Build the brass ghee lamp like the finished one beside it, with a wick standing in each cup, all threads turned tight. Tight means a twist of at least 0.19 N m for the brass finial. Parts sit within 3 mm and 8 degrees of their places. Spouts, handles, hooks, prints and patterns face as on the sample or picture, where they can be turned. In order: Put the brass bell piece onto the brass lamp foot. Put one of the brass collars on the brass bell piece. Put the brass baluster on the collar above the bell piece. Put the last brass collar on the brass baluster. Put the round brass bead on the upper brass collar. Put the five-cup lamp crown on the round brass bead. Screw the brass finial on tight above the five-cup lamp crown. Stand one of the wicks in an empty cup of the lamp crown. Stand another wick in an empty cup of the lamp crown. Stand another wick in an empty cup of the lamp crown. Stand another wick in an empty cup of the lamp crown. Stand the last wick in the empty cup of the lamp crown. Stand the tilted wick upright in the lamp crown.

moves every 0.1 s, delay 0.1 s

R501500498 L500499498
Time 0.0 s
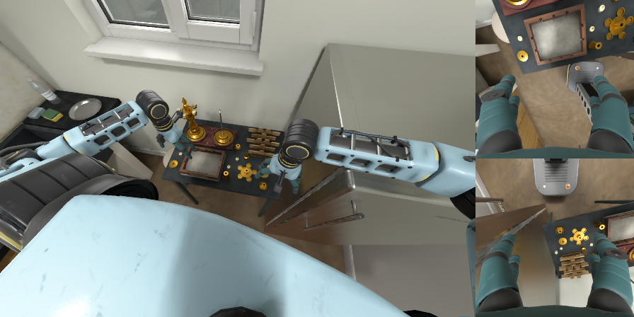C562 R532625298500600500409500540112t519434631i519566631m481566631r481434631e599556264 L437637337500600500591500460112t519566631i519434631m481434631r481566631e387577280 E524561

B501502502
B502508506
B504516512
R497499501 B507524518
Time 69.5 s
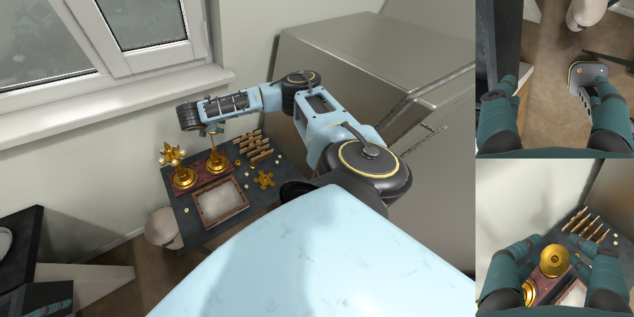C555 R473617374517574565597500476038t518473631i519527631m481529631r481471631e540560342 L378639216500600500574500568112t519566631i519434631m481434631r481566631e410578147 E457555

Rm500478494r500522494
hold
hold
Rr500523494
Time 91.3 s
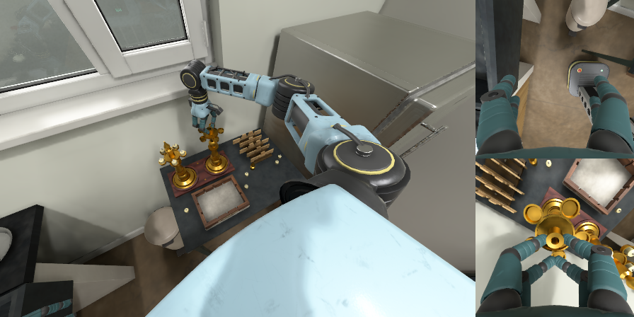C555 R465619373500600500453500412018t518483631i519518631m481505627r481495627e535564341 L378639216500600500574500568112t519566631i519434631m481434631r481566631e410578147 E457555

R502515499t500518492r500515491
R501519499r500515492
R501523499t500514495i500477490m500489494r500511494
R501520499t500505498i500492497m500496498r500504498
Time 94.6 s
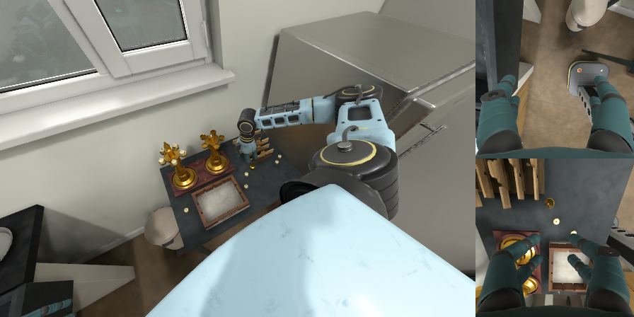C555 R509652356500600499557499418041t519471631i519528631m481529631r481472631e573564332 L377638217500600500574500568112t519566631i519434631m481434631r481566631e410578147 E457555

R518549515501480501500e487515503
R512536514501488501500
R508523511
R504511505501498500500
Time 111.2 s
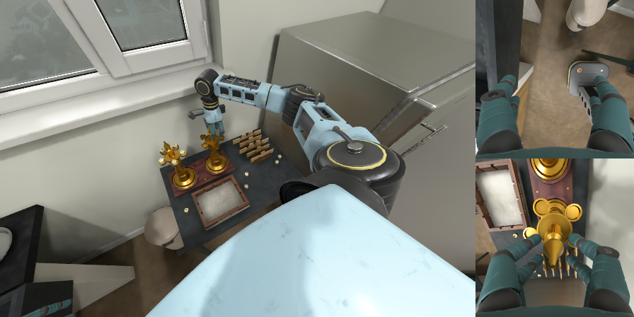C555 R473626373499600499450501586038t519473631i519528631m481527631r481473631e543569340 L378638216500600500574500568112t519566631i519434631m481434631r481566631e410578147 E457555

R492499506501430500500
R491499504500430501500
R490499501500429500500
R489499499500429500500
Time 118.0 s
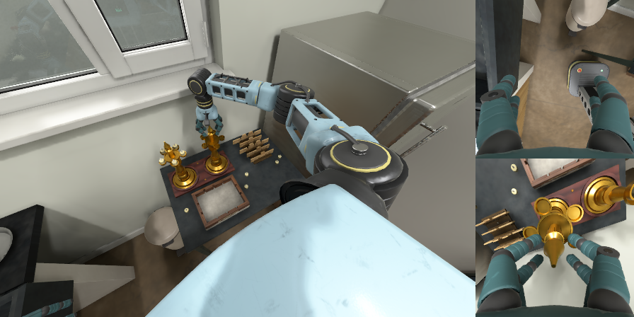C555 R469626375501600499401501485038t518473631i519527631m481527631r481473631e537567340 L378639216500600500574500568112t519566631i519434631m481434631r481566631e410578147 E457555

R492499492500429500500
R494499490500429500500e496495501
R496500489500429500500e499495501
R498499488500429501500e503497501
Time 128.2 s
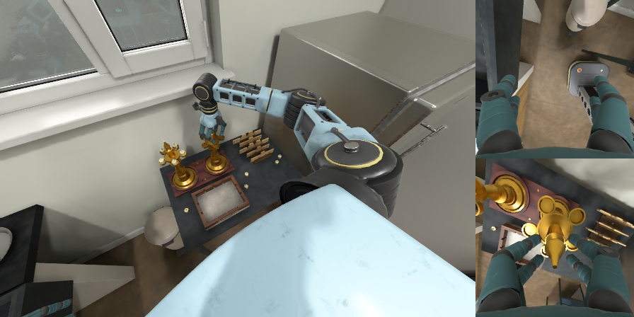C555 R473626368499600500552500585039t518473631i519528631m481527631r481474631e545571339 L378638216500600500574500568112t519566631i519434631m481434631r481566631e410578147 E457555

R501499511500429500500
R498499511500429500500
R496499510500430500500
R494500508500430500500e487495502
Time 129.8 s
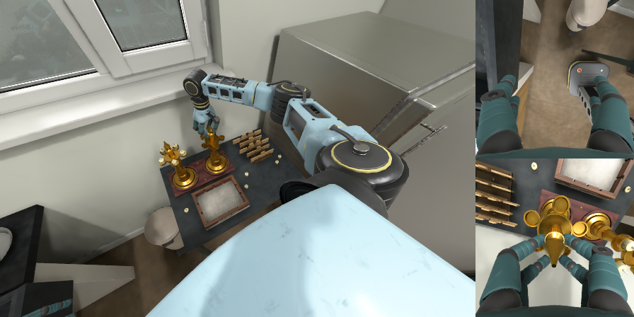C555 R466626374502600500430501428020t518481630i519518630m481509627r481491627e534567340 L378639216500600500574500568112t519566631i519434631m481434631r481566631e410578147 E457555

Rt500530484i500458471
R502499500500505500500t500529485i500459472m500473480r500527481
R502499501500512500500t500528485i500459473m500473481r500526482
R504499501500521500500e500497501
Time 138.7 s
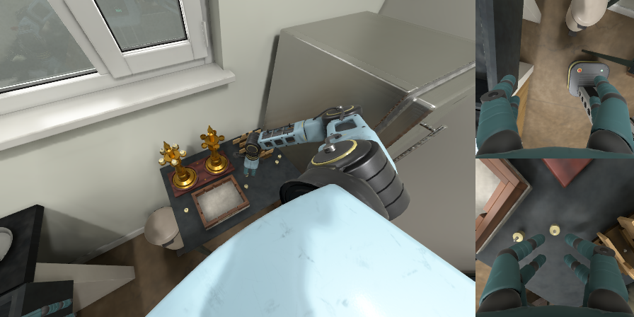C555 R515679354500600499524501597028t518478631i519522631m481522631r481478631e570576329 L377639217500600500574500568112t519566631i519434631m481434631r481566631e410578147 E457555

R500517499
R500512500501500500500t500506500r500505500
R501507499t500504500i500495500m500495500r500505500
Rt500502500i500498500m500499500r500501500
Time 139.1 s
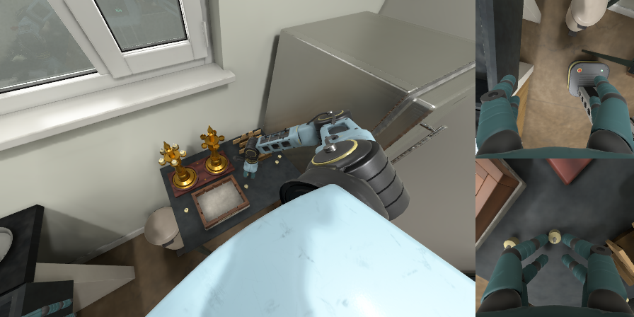C555 R515686354500600499524501597017t518484631i519517631m481518631r481482631e567580329 L377639217500600500574500568112t519566631i519434631m481434631r481566631e410578147 E457555

Rt500504498i500493497m500495498r500505498
Rt500507496i500488495m500491496r500509496
Rt500508497i500486495m500490496r500511496
Rt500509497m500492497
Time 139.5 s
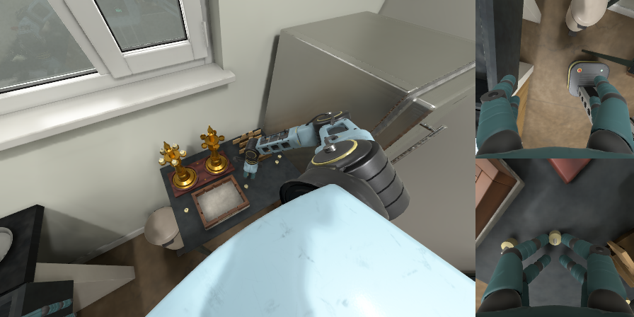C555 R515686354500600500524500597015t518485631i519516631m481513629r481487630e567580329 L377639217500600500574500568112t519566631i519434631m481434631r481566631e410578147 E457555

Ri500487495
hold
Ri500486495
hold
R500495500
R500489499
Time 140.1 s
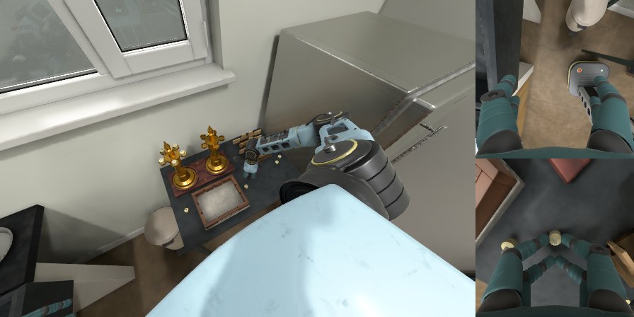C555 R515686354500600500524500597014t518486631i519516631m481507627r481494628e567580329 L377639217500600500574500568112t519566631i519434631m481434631r481566631e410578147 E457555

R499480500
R498473500
R494463501
R489454501
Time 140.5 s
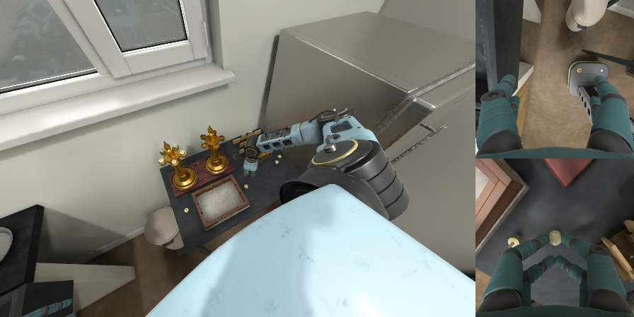C555 R515681354500600500524500597014t518486631i519516631m481507627r481494628e569577329 L377639217500600500574500568112t519566631i519434631m481434631r481566631e410578147 E457555

R483445502
R479439503
R474436504
R471436504
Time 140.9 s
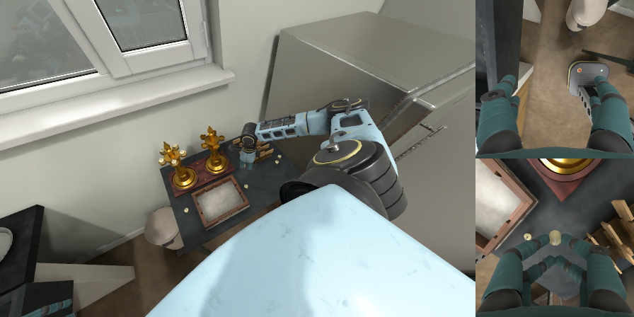C555 R509662355500600500524500597014t518486631i519516631m481507627r481494628e572570330 L377639217500600500574500568112t519566631i519434631m481434631r481566631e410578147 E457555

R468438505
R465440505
R461444506
R458450506e467501514
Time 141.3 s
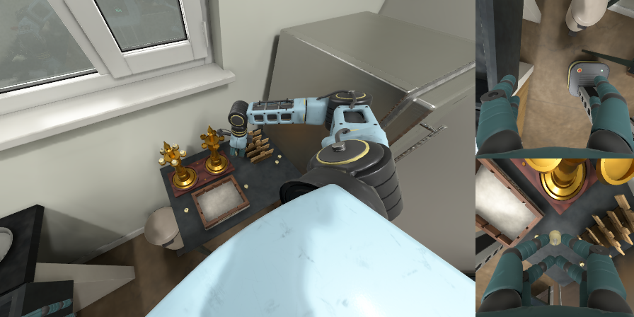C555 R498640357500600500524500597014t518486631i519516631m481507627r481494628e569567333 L377639217500600500574500568112t519566631i519434631m481434631r481566631e410578147 E457555

R459464506
R463479506
R473494504
R484503502
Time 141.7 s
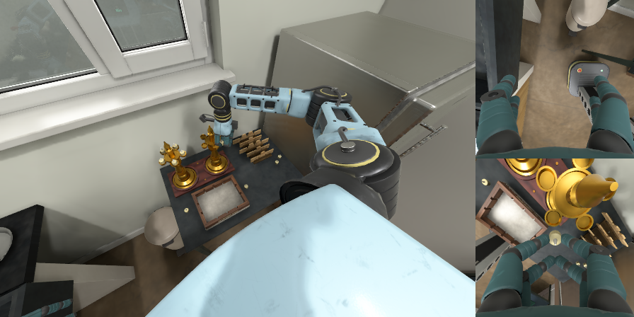C555 R484627359500600500524500597014t518486631i519516631m481507627r481494628e558568337 L378639217500600500574500568112t519566631i519434631m481434631r481566631e410578147 E457555

R493505500
hold
hold
hold
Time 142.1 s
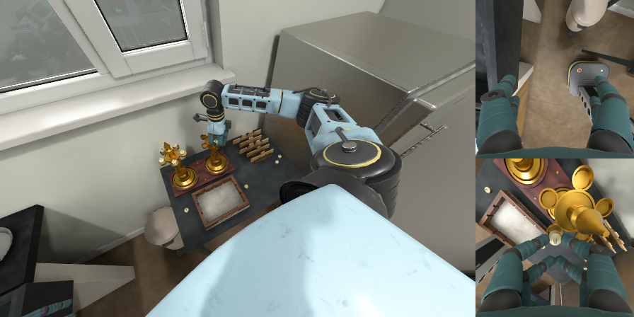C555 R480627360500600500524500597014t518486631i519516631m481507627r481494628e553570338 L378639216500600500574500568112t519566631i519434631m481434631r481566631e410578147 E457555

hold
R500503499
R500506499
R500508499
R501508499t500506498i500489496
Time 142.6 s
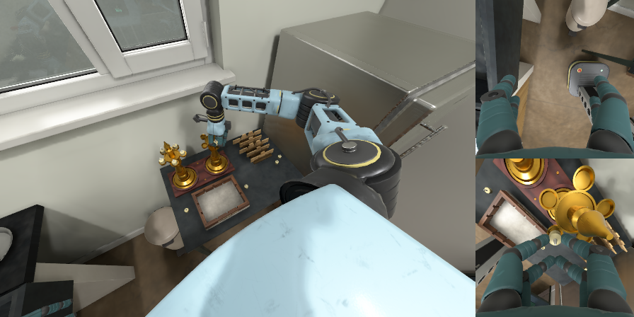C555 R479628360500600500524500597014t518486631i519516631m481507627r481494628e553570338 L378639216500600500574500568112t519566631i519434631m481434631r481566631e410578147 E457555

R501508499t500502500i500496499m500499500r500501500
R501506500t500499500i500501500m500501500r500499500
R501504500t500497500i500503500m500503500r500497500
Rt500495499i500505499m500505500r500495500
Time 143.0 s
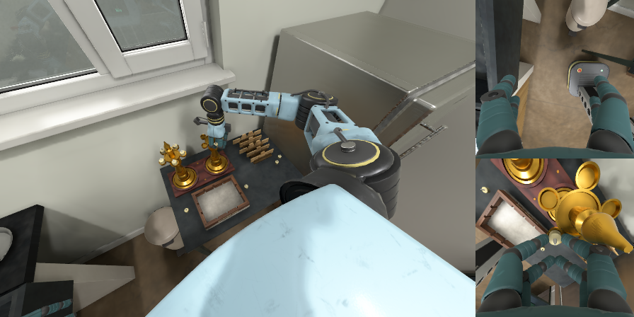C555 R479631360500600500524500597016t518485631i519517631m481508628r481493628e553571338 L378639216500600500574500568112t519566631i519434631m481434631r481566631e410578147 E457555

Rt500493500i500507500m500509502r500490502
Rt500495500i500507500m500510503r500489503
Rt500498500i500506500m500509502r500491502
Rm500506502r500494502
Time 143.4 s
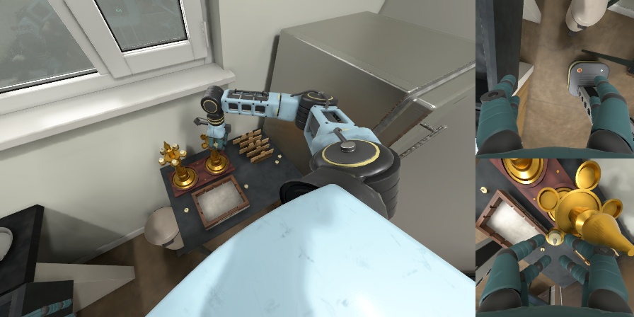C555 R479632360500600500524500597027t518478631i519522631m481515629r481485629e553572338 L378639217500600500574500568112t519566631i519434631m481434631r481566631e410578147 E457555

Rm500504501r500496501
Ri500502501
hold
R501497499i500501501
R501492499
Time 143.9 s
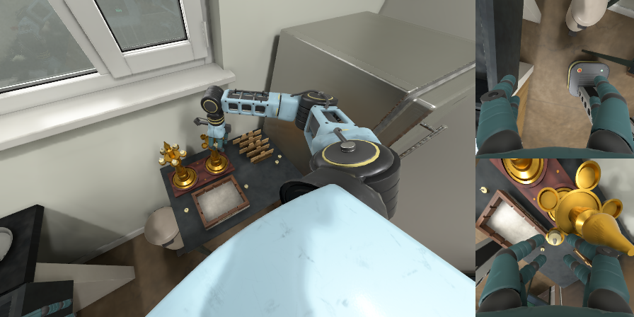C555 R479632360500600500524500597031t518478631i519525631m481522631r481478631e553572338 L378639217500600500574500568112t519566631i519434631m481434631r481566631e410578147 E457555

R501486499i500498500
R501480499i500497500
R505479497
R511481493500498500500
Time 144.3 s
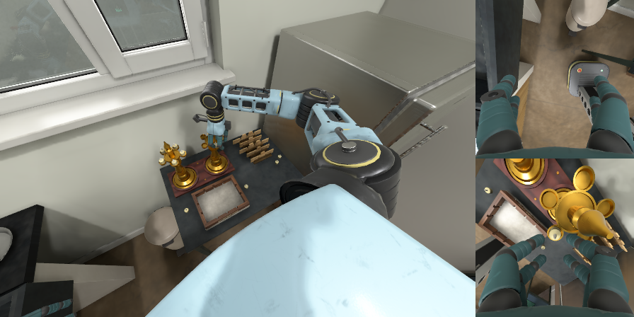C555 R479628360500600500524500597030t518478631i519524631m481522631r481478631e553570338 L378639216500600500574500568112t519566631i519434631m481434631r481566631e410578147 E457555

R520492487500495500500
R529506482500492500500
R535522479500489500500
R537535478499487500500i500499500
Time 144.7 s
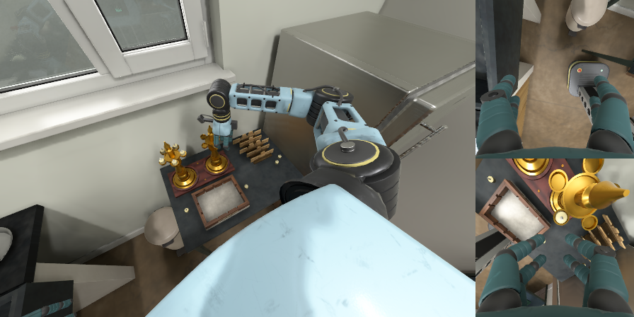C555 R487625355500600501518499598029t518478631i519523631m481522631r481478631e560568337 L378639216500600500574500568112t519566631i519434631m481434631r481566631e410578147 E457555

R536544478499485500500
R534549479499484500500
R531552481500484500500
R530553482500484500500
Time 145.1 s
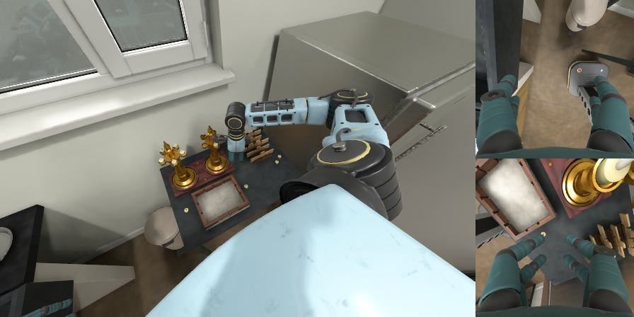C555 R499641348500600500500500600028t518478631i519522631m481522631r481478631e570567333 L377639217500600500574500568112t519566631i519434631m481434631r481566631e410578147 E457555

R528554482500485500500
R527554483500485500500
R525551484500487500500
R522546487500490500500e500509497
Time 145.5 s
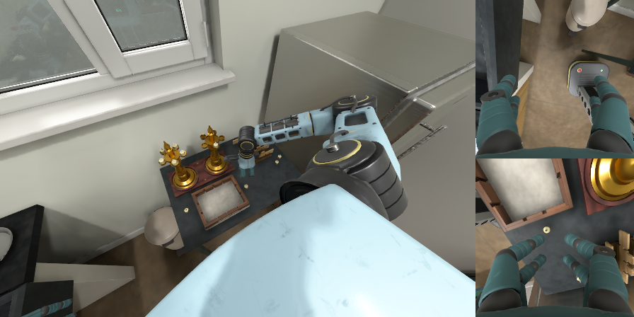C555 R508661342500600500481500598028t518478631i519522631m481522631r481478631e574569330 L377639217500600500574500568112t519566631i519434631m481434631r481566631e410578147 E457555

R516536489500494500500e498507499
R511525493
R507514495
R504506497500499500500
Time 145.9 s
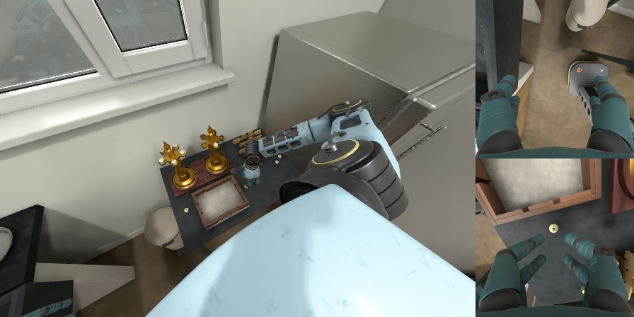C555 R514673338500600500474500596028t518478631i519522631m481522631r481478631e574572329 L377639217500600500574500568112t519566631i519434631m481434631r481566631e410578147 E457555

hold
hold
hold
R500503500
R500507500501500501500
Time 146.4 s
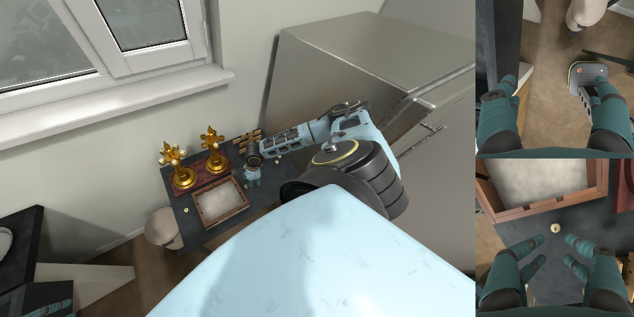C555 R514674338500600500473500596028t518478631i519522631m481522631r481478631e574572329 L377639217500600500574500568112t519566631i519434631m481434631r481566631e410578147 E457555

R500515500
R500521500
R500524500
R500523500t500504500i500494500m500496500r500505500
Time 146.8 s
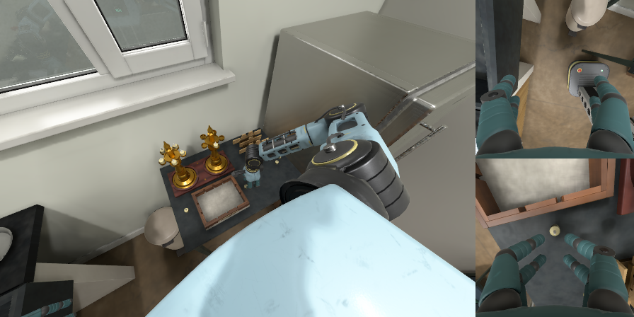C555 R514678338500600500473500596028t518478631i519522631m481522631r481478631e572575329 L377639217500600500574500568112t519566631i519434631m481434631r481566631e410578147 E457555

R500518500
R501512499500500500500t500504500i500494500m500496500r500505500
R501506499t500504500i500495500m500496500r500505500
Rt500504500i500497500m500496500
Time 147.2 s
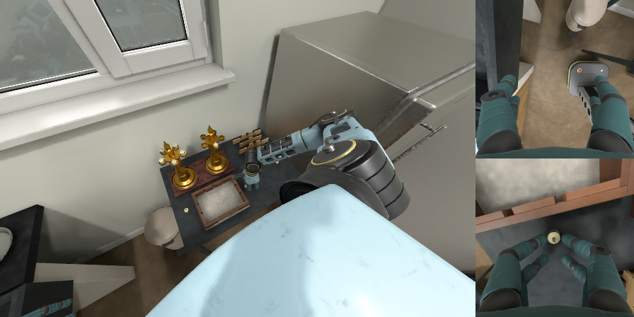C555 R514686338500600500473500596019t518482631i519517631m481518631r481483631e570579328 L377639217500600500574500568112t519566631i519434631m481434631r481566631e410578147 E457555

Rt501500500i500498499m500499500r500501500
Rt500503499i500492497m500496499r500505498
Rt500506498i500487495m500492497r500509496
Rt500508497i500486495m500490496r500511496
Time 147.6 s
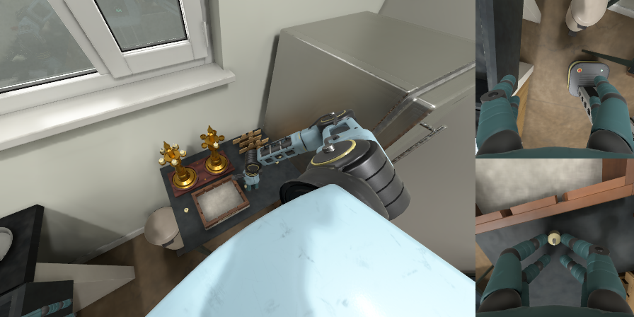C555 R514686338500600500473500596016t519483631i519515631m481515631r481486631e570579328 L377639217500600500574500568112t519566631i519434631m481434631r481566631e410578147 E457555

Ri500488495
Rt500509497i500487495m500494498r500505498
hold
Rm500496499
R500495500
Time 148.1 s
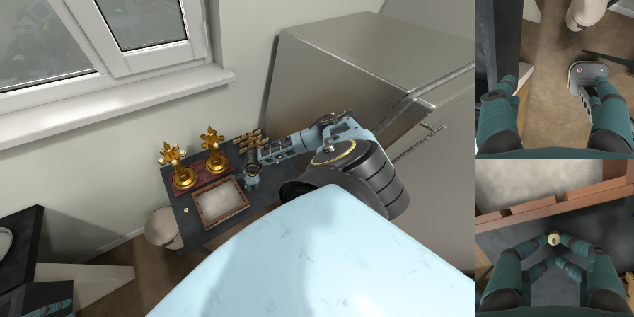C555 R514686338500600500473500596014t519484631i519514631m481507628r481494628e570579328 L377639217500600500574500568112t519566631i519434631m481434631r481566631e410578147 E457555

R500490500
R500483500
R499477501
R497469505
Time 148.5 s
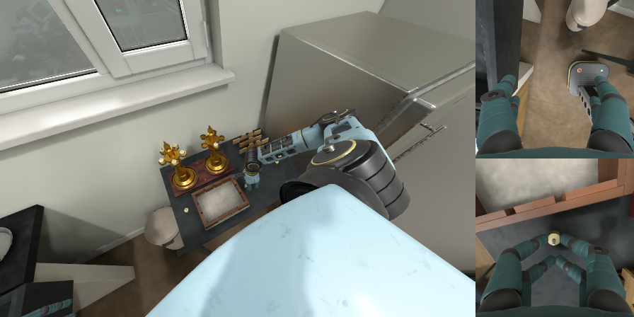C555 R514684338500600500473500596014t519484631i519514631m481507628r481494628e571578328 L377639217500600500574500568112t519566631i519434631m481434631r481566631e410578147 E457555

R493462509
R489454513
R485446518500501500500
R483442521
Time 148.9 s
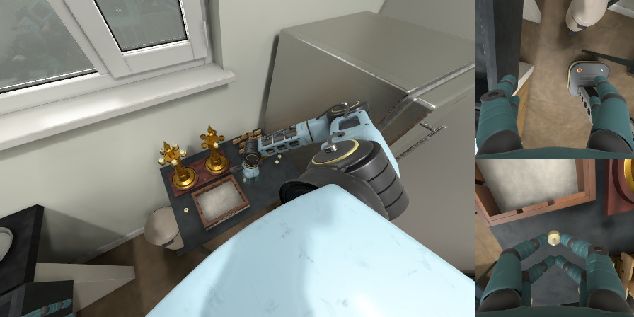C555 R512671341499600500473499596014t519484631i519514631m481507628r481494628e574572329 L377639217500600500574500568112t519566631i519434631m481434631r481566631e410578147 E457555

R480441524
R478443527500501499500
R476444529
R474447532499502500500
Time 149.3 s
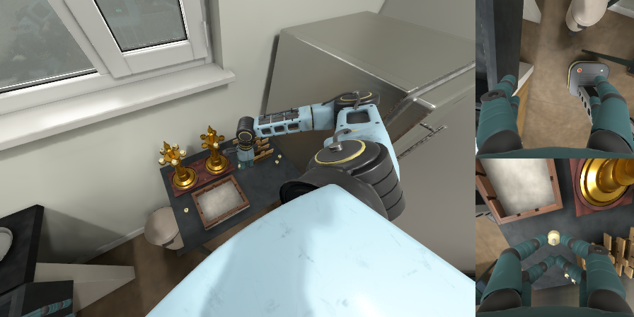C555 R505650350500600501474499597014t519484631i519514631m481507628r481494628e574566331 L377639217500600500574500568112t519566631i519434631m481434631r481566631e410578147 E457555

R473449534
R471455536500501500500e470500514
R470462537
R471475535
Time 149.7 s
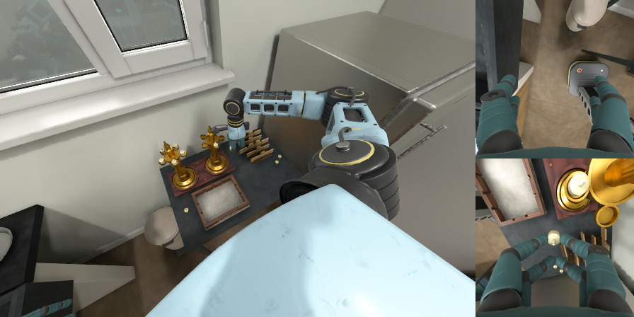C555 R495632362500600500475500597014t519484631i519514631m481507628r481494628e566566335 L377639217500600500574500568112t519566631i519434631m481434631r481566631e410578147 E457555

R475488530501501500500
R482500521
R490505513
R496505506
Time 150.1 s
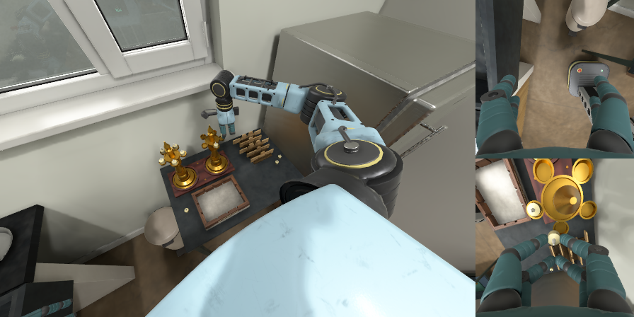C555 R486626373500600500476500597014t519484631i519514631m481507628r481494628e555568338 L378639216500600500574500568112t519566631i519434631m481434631r481566631e410578147 E457555

hold
hold
hold
hold
